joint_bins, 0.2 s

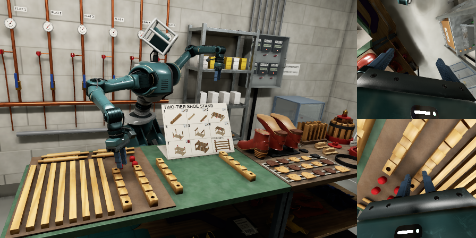R joints 98 112 -108 76 -83 71 -40, 225 -707 89, 19 1 -98, 6 -100 0, 30. L joints -18 126 34 103 126 -93 31, 390 334 364, 0 0 -100, 0 100 0, 110. Torso joints 393. Base. Camera 738 -1516 578, -31 91 -28, 94 34 7

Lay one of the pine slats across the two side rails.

128 137 129 116 134 122 133 70 128 128 128 128 128 128 128 255 128 128 128 128
